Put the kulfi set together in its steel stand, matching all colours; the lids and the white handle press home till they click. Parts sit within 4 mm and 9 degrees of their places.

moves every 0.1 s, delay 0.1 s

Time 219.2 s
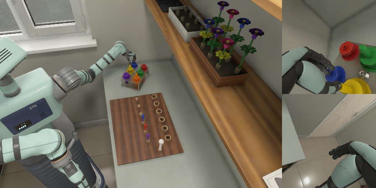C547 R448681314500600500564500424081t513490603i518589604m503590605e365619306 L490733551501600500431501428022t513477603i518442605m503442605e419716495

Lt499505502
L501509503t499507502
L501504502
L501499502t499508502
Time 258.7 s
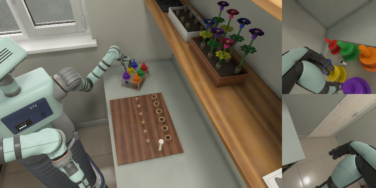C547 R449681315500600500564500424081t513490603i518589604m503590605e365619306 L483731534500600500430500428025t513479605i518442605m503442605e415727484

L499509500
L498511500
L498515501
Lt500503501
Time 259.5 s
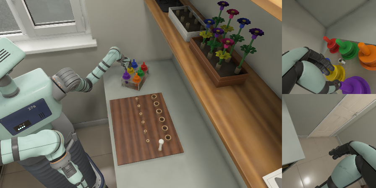C547 R448681314500600500564500424081t513490603i518589604m503590605e365619307 L483733535500600500430500428022t513476603i518442605m503442605e415727484

L500494501t500506502
L499493500t500505501
Lt500501500
Lt500497499
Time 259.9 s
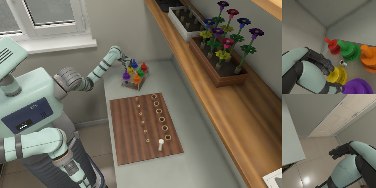C547 R450681315500600500564500424081t513490603i518589604m503590605e365619307 L484732536500600500430500428029t513483605i518442605m503442605e415727485

hold
L499497498t500500499i500497500m500497500
L502490491500502500500t500506500i500493500m500493500
L506483482500505500500t500506500
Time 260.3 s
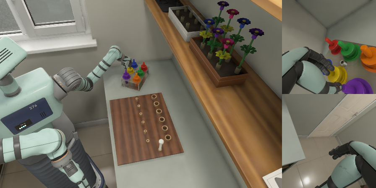C547 R449681314500600500564500424081t513490603i518589604m503590605e365619306 L483731535500600500430500428027t513481605i518441605m503441605e415727485

L510484468500508500500e510503496
L514489456500511500500
L516493450499513500500
L517495449499514500500
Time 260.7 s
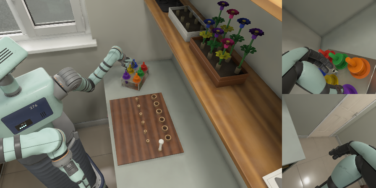C547 R449681315500600500564500424081t513490603i518589604m503590605e365619306 L488726522500600501422501437039t513486605i518435605m503435605e418728483

L517496449499514500500e511506490
L517496449499514500500e514506489
L517496449499514500500e514504491
L516497449499513500500e515503491
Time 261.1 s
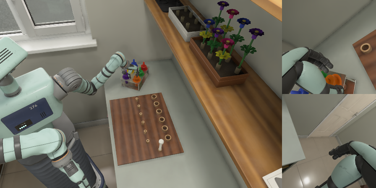C547 R449681314500600500564500424081t513490603i518589604m503590605e365619307 L495724499500600501411500454039t513486604i518435605m503435605e422731479

L516497449499513500500e516503491
L517497448499514500500e518502490
L517497449499514500500e520502489
L517498449499514500500e521502488
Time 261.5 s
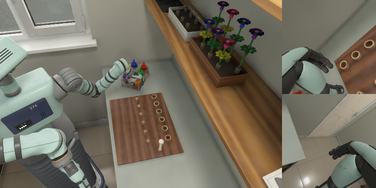C547 R449681314500600500564500424081t513490603i518589604m503590605e365619307 L503724477500600501404500473039t513486604i518435605m503435605e429732475

L516498449499514500500e522501486
L516498449500514500500e523501484
L516499449500514499500e523500482
L516499449499514499500e523500481
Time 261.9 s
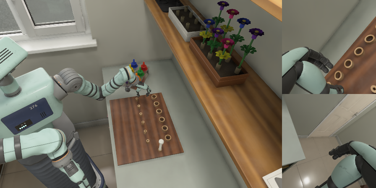C547 R449681314500600500564500424081t513490603i518589604m503590605e365619307 L510723454499600501400499494039t513486604i518435605m503435605e439732468

L517499449499514500500e523498479
L517499450499513500500e523497478
L516499450499513500500e522497477
L516500449499514500500e521496476
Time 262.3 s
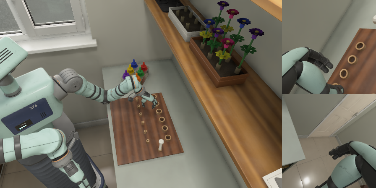C547 R449681314500600500564500424081t513490603i518589604m503590605e365619307 L518724432500600501401500514039t513486604i518435605m503435605e449731460

L517500449499514499500e521495475
L517501449499514499500e520494475
L516502449499514500500e519493474
L516502450499513500500
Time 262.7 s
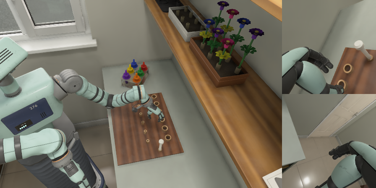C547 R449681314500600500564500424081t513490603i518589604m503590605e365619307 L525725409500600501406499534039t513486604i518435605m503435605e459729449

L515505453499513499500
L513509459499511499500
L508515473499507499500
L503518487499504499500
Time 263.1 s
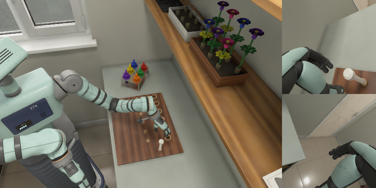C547 R449681314500600500564500424081t513490603i518589604m503590605e365619307 L532728389499600501414499551039t513486604i518435605m503435605e466725438

L500511496
L499503500
hold
hold
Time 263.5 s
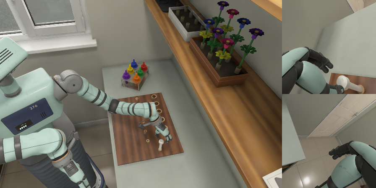C547 R449681315500600500564500424081t513490603i518589604m503590605e365619307 L533733385500600500416500554039t513486604i518435605m503435605e465726438

L498508500
L497518501
L497518502
L498512501
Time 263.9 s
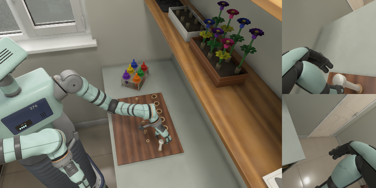C547 R449681314500600500564500424081t513490603i518589604m503590605e365619307 L533738385500600500416500554039t513486604i518435605m503435605e463728439

L499505500
hold
L498499500
hold
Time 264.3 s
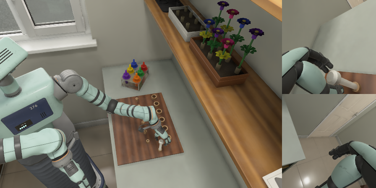C547 R449681314500600500564500424081t513490603i518589604m503590605e365619307 L533742386500600500416500554039t513486604i518435605m503435605e461729439

Lt500496500i500503500m500502500
Lt500490500i500508500m500508500
Lt500488500i500512500m500512500
L499499500t500499500i500503500m500503500
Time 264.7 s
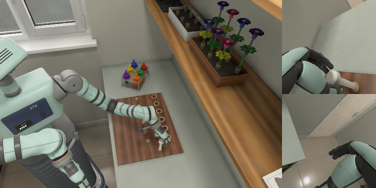C547 R449681314500600500564500424081t513490603i518589604m503590605e365619307 L533742386500600500416500554033t513483605i518438605m503437605e461729440

Lt500495499i500503499m501501500
Lt501490497i500504498m501500499
L499496500t501486496i500508498m500503499
L498485500t501488497m500504499
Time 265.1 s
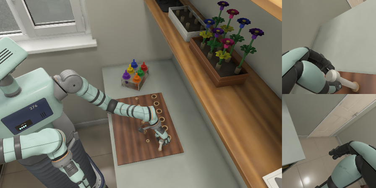C547 R449681314500600500564500424081t513490603i518589604m503590605e365619307 L533742386500600500416500554023t513477604i518443605m504442605e461729440

L498472502i499508498
L496463510500497500500i499509498m500505499
L494461521501495500500
L490467533501492500500e502497508
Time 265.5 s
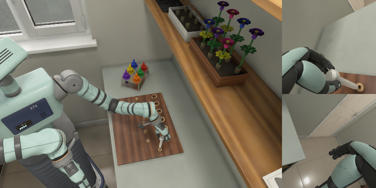C547 R449681314500600500564500424081t513490603i518589604m503590605e365619307 L533732387500600500415500553021t513476604i518443605m503442605e464726439

L488474543500489500500
L487482548500488500500
L487486551500488501500
L486487551500488501500
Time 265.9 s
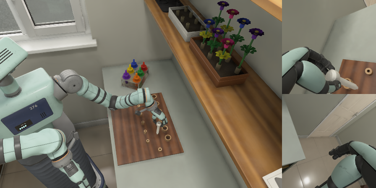C547 R449681314500600500564500424081t513490603i518589604m503590605e365619307 L529721404501600500408501540021t513477604i518444605m503443605e463726446

L486488551501487500500e490501524
L486489551501487500500e489500524
L486489551501488501500e489497526
L486489552501488501500e486491537
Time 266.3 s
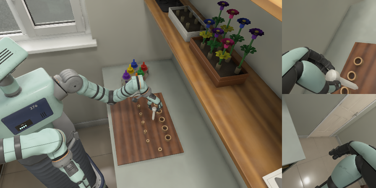C547 R449681314500600500565500424081t513490603i518589604m503590605e365619307 L524717427501600499403501522021t513477604i518444605m503443605e458727457

L486489552501487500500e483488543
L486490552500487500500e482488538
L486490551500487500500e480486538
L487490550501488500500e480486533
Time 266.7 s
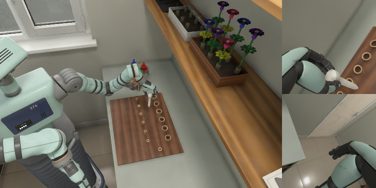C547 R449681315500600500565500424081t513490603i518589604m503590605e365619306 L518713449500600499400500504021t513477604i518444605m503443605e451723473

L487490550501488500500e482491523
L486490550501487500500e484494516
L486491550500487500500e485495513
L486492551500488500500e487496510
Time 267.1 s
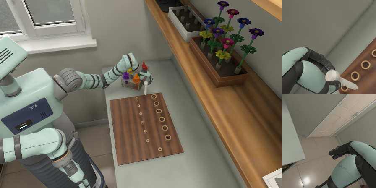C547 R449681314500600500565500424081t513490603i518589604m503590605e365619306 L513709472500600500401500485021t513477604i518444605m503443605e443718485

L486492551501488501500e489496509
L486492551501487501500e491496508
L487493551501487500500
L486494551501487500500
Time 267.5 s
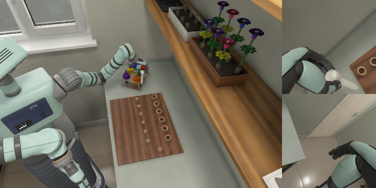C547 R449681314500600500565500424081t513490603i518589604m503590605e365619306 L508706494500600499406500467021t513477604i518444605m503443605e438716490

L486493551501487500500e497495506
L486493551501487500500e500494505
L486494550501488500500e500493506
L487497550501488500500e500492506
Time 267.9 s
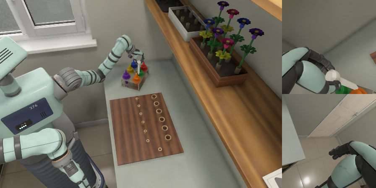C547 R449681314500600500564500424081t513490603i518589604m503590605e365619306 L503703517500600499414500449021t513477604i518444605m503443605e436713493

L487501549501487500500
L488510543501489500500
L490520534501492500500
L494524520501495500500
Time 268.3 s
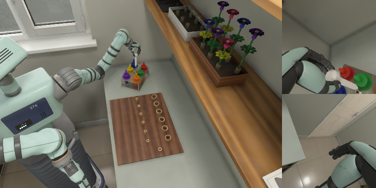C547 R449681315500600500565500424081t513490603i518589604m503590605e365619306 L498705538500600499424500435021t513477604i518444605m503443605e435710496

L497524507
L499515500
hold
hold
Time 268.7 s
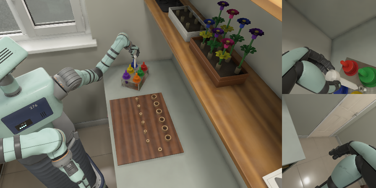C547 R449681315500600500564500424081t513490603i518589604m503590605e365619306 L497714543500600500427500432021t513477604i518444605m503443605e431713494

hold
L498506499501500499500
L498513498502500498500
L498512498
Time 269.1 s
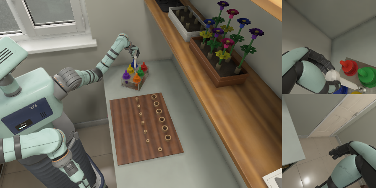C547 R449681315500600500564500424081t513490603i518589604m503590605e365619306 L497715543501600501427501432021t513477604i518444605m503443605e431714494

L498509499
L499507499
L499506500
hold
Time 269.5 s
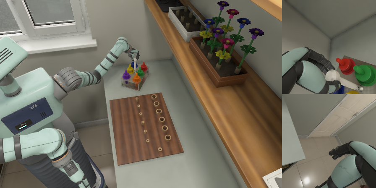C547 R449681315500600500564500424081t513490603i518589604m503590605e365619306 L497721543502600502427503432021t513477604i518444605m503443605e429718492

hold
hold
L499502499
L499505499
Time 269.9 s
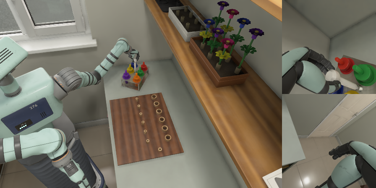C547 R449681315500600500564500424081t513490603i518589604m503590605e365619306 L497722543502600502427503432021t513477604i518444605m503443605e428718492

hold
hold
hold
Lt500494499i500504499m500502499
L498497500t501500500i500501500m500501500
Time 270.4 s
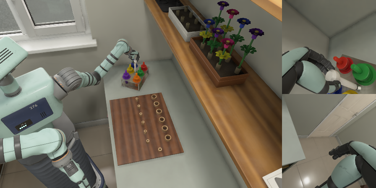C547 R449681315500600500564500424081t513490603i518589604m503590605e365619306 L497723543502600502427502432021t513477604i518444605m503443605e428719491

Lt500501500i500499500m500499500
Lt500501500i500498500m500498500
Lt500501500i500497500m500497500
L499496500t500502500i500497500m500497500
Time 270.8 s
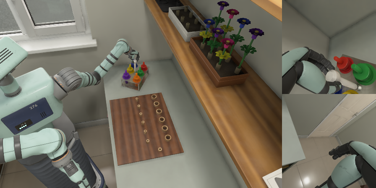C547 R449681315500600500564500424081t513490603i518589604m503590605e365619306 L497723543502600502427503432024t513479604i518442605m503442605e428719491

L499490500499500500500t500507500i500494500m500494500
L500485501499500501500
L506486508
L512490514499500501500
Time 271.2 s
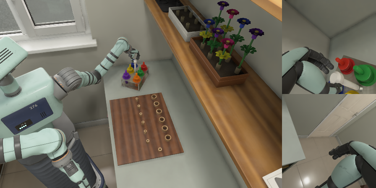C547 R449681315500600500564500424081t513490603i518589604m503590605e365619306 L497720543501600501427501432035t513484605i518437605m503436605e429717493

L510496513i500499500m501500500
L506502509t500501500
L502506504
L499509500
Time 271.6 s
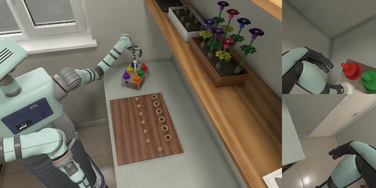C547 R449681315500600500565500424081t513490603i518589604m503590605e365619306 L502719548500600500427500432038t513486604i518435605m503435605e433711495

L498510499
L498514501
L499515502
L500513503t500504501
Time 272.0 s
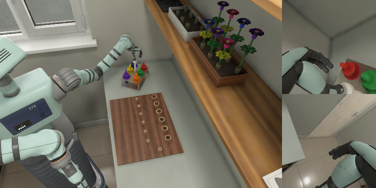C547 R448681314500600500564500424081t513490603i518589604m503590605e365619307 L501720548500600500427500432036t513483604i518435605m504435605e433711495

L501509503t500505502
L501504502t500506502
L500498502t500506502
L499494501t500506501
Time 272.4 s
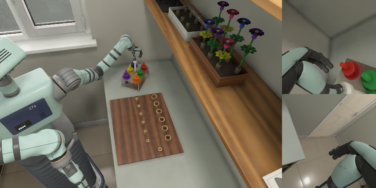C547 R449681314500600500564500424081t513490603i518589604m503590605e365619307 L502720548500600499427499432037t512484604i518435605m504435605e433711495

L498493499
Lt500500499
Lt500498499
Lt500497499
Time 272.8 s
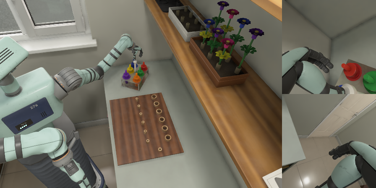C547 R449681315500600500564500424081t513490603i518589604m503590605e365619306 L502719549500600500427500432042t513489605i518435605m504435605e433711496

L499497499t500502500i500496500m500496500
L496488495t500508500i500491500m500491500
L490477489t500514500i500486500m500486500e503500499
L481472478t500512500i500488500m500488500
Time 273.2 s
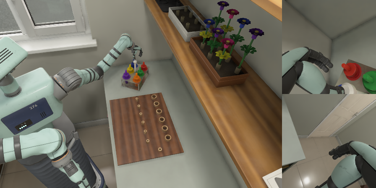C547 R449681315500600500564500424081t513490603i518589604m503590605e365619306 L501717547500600500427500432046t513490605i518431605m504431605e433711496

L474472468
L470475462
L470479463e482506501
L475490470e471501507
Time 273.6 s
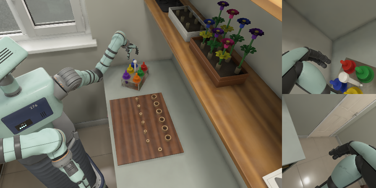C547 R449681314500600500564500424081t513490603i518589604m503590605e365619306 L491705535501600501427501432069t513502604i518420605m504420605e431715493

L481500478e467497508
L488495487e472487513
L495487495e481479517
L498489499e489483513
